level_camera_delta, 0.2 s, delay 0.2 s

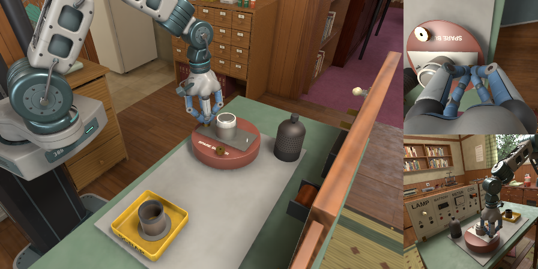R -2 482 692, 7 100 -5, -17 6 98, 7, tips 0 -13 158, 12 0 158, 0 13 158, -13 0 158. Camera 584, -2 63 78, 100 3 0

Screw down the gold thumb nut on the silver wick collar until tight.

R500507500493408504499t500500500i500500500m500499499r500500500
